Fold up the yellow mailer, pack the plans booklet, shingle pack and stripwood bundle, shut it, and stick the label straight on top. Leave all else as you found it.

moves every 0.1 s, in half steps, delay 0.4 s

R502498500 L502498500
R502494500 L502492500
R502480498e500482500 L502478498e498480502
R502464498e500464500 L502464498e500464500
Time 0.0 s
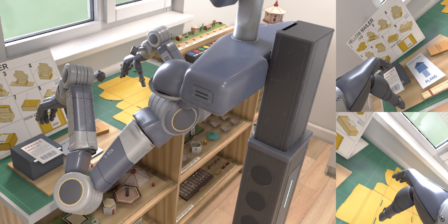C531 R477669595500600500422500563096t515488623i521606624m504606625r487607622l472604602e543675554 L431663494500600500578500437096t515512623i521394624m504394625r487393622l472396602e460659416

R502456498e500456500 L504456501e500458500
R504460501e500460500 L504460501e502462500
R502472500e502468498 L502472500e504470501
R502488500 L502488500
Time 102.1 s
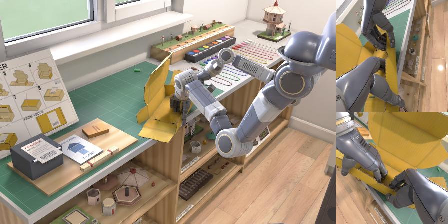C531 R540695606492596473402498522006t515536624i521557625m504557625r487557622l472559610e638671590 L530702583499600494505494400096t515510624i521397625m502393623r487396622l472398603e566672496

Rt500504501m500501500
Rt501504498i500496499m500497498r501498499l500497500
R502502500t501511495i500491497m500494497r501497499
Rt502518491i499488496m500492496r501496498
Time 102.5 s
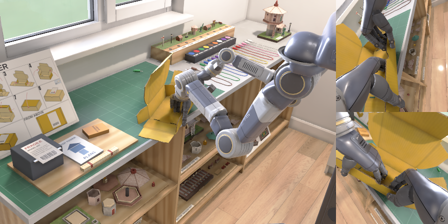C531 R540695606492596474402498522001t515539624i521557625m504554626r487552622l473553610e638671590 L530702583499600494505494400096t515510624i521397625m502393623r487396622l472398603e566672496

hold
Rt502517493i499491497m501494497 L509520494
L509512494
L509500496
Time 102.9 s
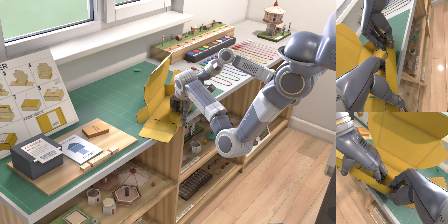C531 R540695606492596474402498521000t515541623i520554625m503553625r488551622l473551610e638671590 L530702583499600494505494400096t515510624i521397625m502393623r487396622l472398603e566672496

Rt501517493 L509490496
R504500499500502500500 L507484497
R514498491500510500500 L507486497
R524498483500520500500 L507492495t500501499i500499500
R527498477500524500500 L507496495t500501499
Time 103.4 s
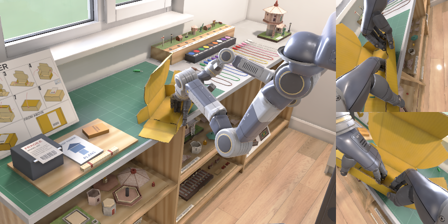C531 R540695607492596473402498522000t516540624i520554625m504553625r488551622l473550610e639672590 L531701582500600491504491401096t515509624i521397625m504396625r487396622l472398603e565672497

R528498475500522500500 L507498495t500501500
R526500475500522500500 L507500495
R526500475500522498500 L505500495
R526500475500522498500 L506500493
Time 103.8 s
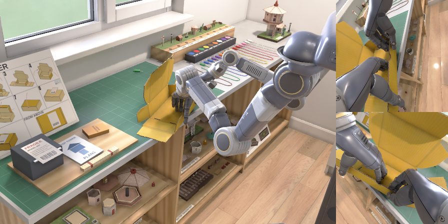C531 R544695604489596475406498533000t515540624i520554625m504553625r488551622l473550610e643675585 L532700582500599490503490401096t515509623i521396625m504396625r487396622l472398603e565671497

R523500476500522500500 L506500493
R513500484500514500500
hold
hold
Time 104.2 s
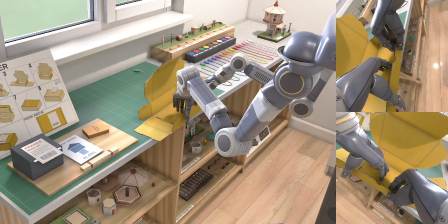C531 R549695599485596477413498549000t515540624i520553625m504553625r488551622l473550610e649678578 L533700581500599489503489401096t515510624i521396625m504396625r487396622l472398603e566672497

hold
hold
R502500498
R505500497 L506498501500494500500
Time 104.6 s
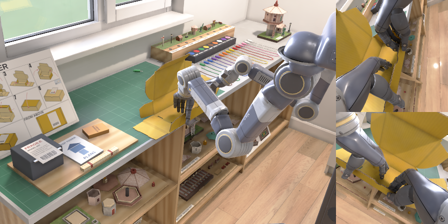C531 R551695597483596478416498554000t515540624i520554625m504553625r488551621l473550610e651679575 L533700580500599489503489401096t515510624i521396625m504396625r487396622l472398603e566672496

R507500495498496500500 L511498504500484500500
R511500496498494500500 L515498505500478500500
R511498496500494500500m500495499r500499499 L517496506502476500500
R509498498 L513504505502482500500
R505500497 L506518501
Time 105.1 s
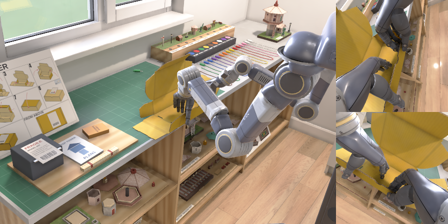C531 R551695596484596478416498554000t515540624i520554625m504553625r488551621l473550610e651679575 L534700581501599489507489401096t515510624i521396625m504396625r487396622l472398603e567673496

L500528498
L498530498500502500500
L501532494496502499500m499498501
L501530494
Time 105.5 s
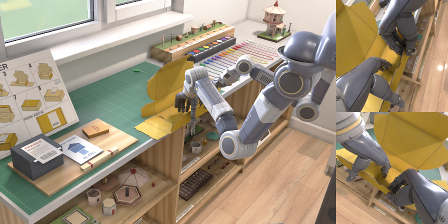C531 R553695596484596477414498551000t515540624i520554625m504552626r487551621l473550610e652679574 L536700582502600491521490403096t515510624i521396625m504396625r487396622l472398603e570674496

Lm499496503
Lm498495503
Ri500491496m500495497r500500501 L502528492m498494503
Rt500509497i500495499m500497499r500500501 Lm498493502
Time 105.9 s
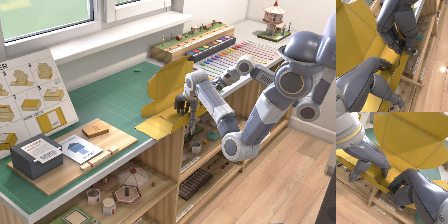C531 R554695596484596477414498551000t515540624i520554625m504553626r487551621l473550610e652679574 L536702583500600494521494402096t515510624i521396625m505399623r487396622l472398603e571674495

Rt500499500i499500500m500500501r500500499 Lm498492502
Rt500499500i500502500m500502500r500501499l500502500 Lm498491502
Rt500498500i500503500m500503500r500503499l500503500 Lm497490502
Rt500498500i500503500m500503500r500504500l500504500
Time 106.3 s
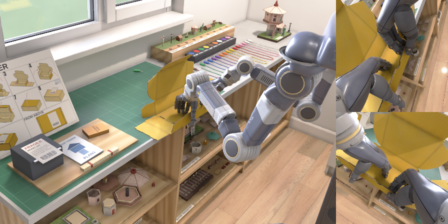C531 R553695596484596477414498551000t515540624i521554625m504553626r487551621l473550610e652679574 L536702583500600495521495402096t515510624i521396625m505400625r487396622l472398603e571675494

Rm500502500 Lm497489501
Rt500499500i500501500m500504500r500504501l500505500 Lm497489500
Rm500503499r500504501l500506500 Lm497488500
Rt500496500i501504500m500506499r500507501l500507500
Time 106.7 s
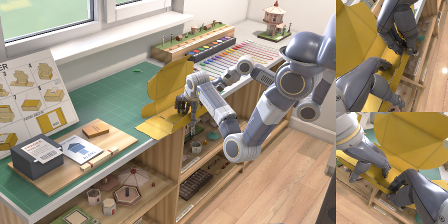C531 R554695595484596477414498551003t515537624i521556625m504555626r487553621l473553610e652679574 L536702583500600496521496402096t515510624i521396625m505400626r487396622l472398603e571675494

Rr500506500l500507500 Lm497487500
Rt500496500i500504500l500505500 Lt499499500
Ri500502500 Lm496486499
Rt500495500i500505500m500504500r500505500l500505500
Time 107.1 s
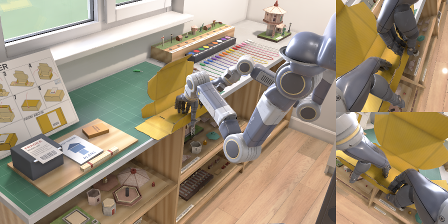C531 R554695595484596477414498551007t515536624i520558625m504559626r487558621l473558610e652679574 L536702582500600496521496402096t515510624i521396625m505399626r487396622l472398603e572675494

Lm496485499
hold
Lm496485498
R499492504t500496500i500503500m500503500r500503500l500504500 Lm496484498
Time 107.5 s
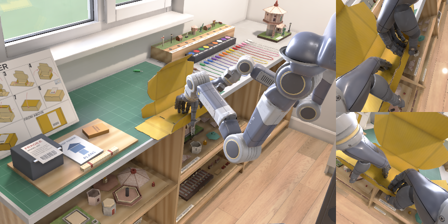C531 R554695595484596477414498551016t515532624i521562625m504563625r487563621l472564610e652679574 L536702582500600496521496402096t515509624i521396625m504399626r487396622l472398603e572675494

R500480502i500503500 Lt500501500
R498462502t500495500i500505500m500505500r500504500l500505500 Lm497487499
R498438502i500503500 Lm499494500
R507434524498498502500t501495500i500505500m500505500r500505500l500505500 L503526495487504495500m500501501
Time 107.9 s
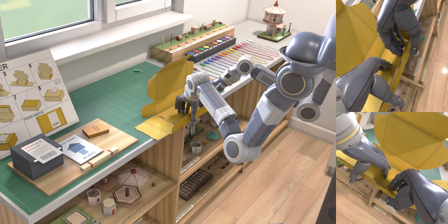C531 R554695595485596477414498551024t515528624i521566625m504566625r487567621l472568610e652679575 L536702582500600496520496402096t515509624i521396625m504397625r487396622l472398603e572675494

R522450562496496507500e495492532 L501526494487508495500m501503502
R531464588494496511500t500494500i500506500m500505500r500506500l500506500 L499526496487510495500t500499500i500502501m501506503
R535466597494496511500t500496500i500504500 L499526496487510495500m502508504
R529472598494496509500t500495500i500504500m500504500r500504500l500504500 L499526494487510495500m503510504
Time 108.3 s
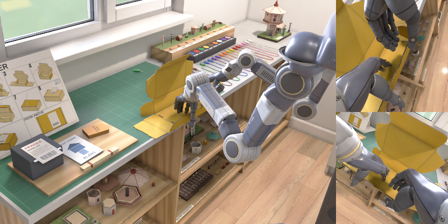C531 R554683597484596477414498550035t515522624i521572625m504572625r487572621l472574610e647677579 L536703582500600496520496402096t515511624i521395624m501384623r487396622l472398603e571675494

R516484601496496507500t500497500 L500526492487512493500m503511504
R500494600499498506500 L500526492487512493500m504513504
R486504595 L502526490487512495500m504515504
R467510581500500500500 L502526490485512495500m504516504
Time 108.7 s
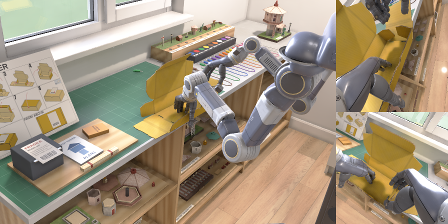C531 R560675615478594473412493548045t515517624i521577625m504577625r487578621l472580610e647675587 L535702583499600496515496401096t516510624i521397625m501386623r487396622l472398603e570674494

R444510564 L502528488485512495500m504517503
R434508533 L502528488487512495500t498499499m504517503
R440506494 L501528488487512495500i500499500m503516503
R464504468 L502528488487510495500m503515503
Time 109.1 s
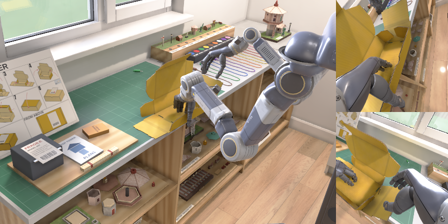C531 R559675637475592470412491547049t515515624i521578625m504579625r487579621l472581610e643669598 L534702583498600496508496400096t516510624i521397625m502389624r487396622l472398603e569674495

R498502463 Lt499498501
R519500467 L507528487485504495500t500496502m502513504
R524500472
R521500478 Lt500497500m501511503
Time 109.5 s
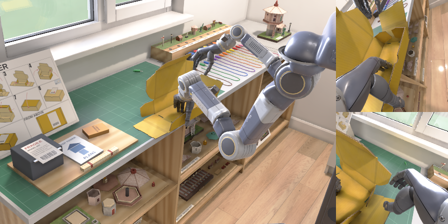C531 R546676641476592470412492546049t515515624i521579625m504579625r487579621l472581610e637665601 L533702583498600496501496400096t515509623i521397625m504395624r487396622l472398603e568673495

R518500481 L506530489m501511503
R519500498
R523498525
R530496541504494503500i500499500m500501500r500501500 Lm501510503
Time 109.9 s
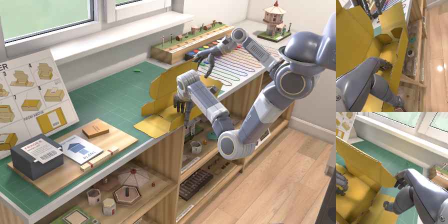C531 R550676635475592471412491547049t515515624i521579625m504579625r487579621l472581610e640669597 L533702582498600496500496400094t515506624i521397625m505397625r487396622l472398603e567673495

R538498541509484508500
R542502531514478513500t500499500i500501500l500501500
R541506519515474515500
R539506510517472516500m500501500r500501500 Lm501509502
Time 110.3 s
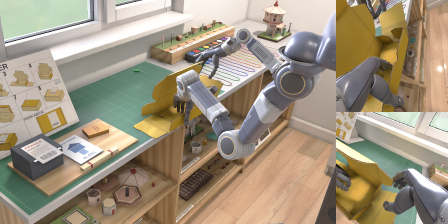C531 R555676637475592471412491546049t515515624i521579625m504579625r487579621l472581610e642669597 L533702582498600496500496400093t515505624i521397625m505397625r487396622l472398603e567673495

R539506510517472516500
R539508510517472516500 Lm501508502
R537510508517472516500
R536514505517472518500t500499500i500501500r500501500l500501500
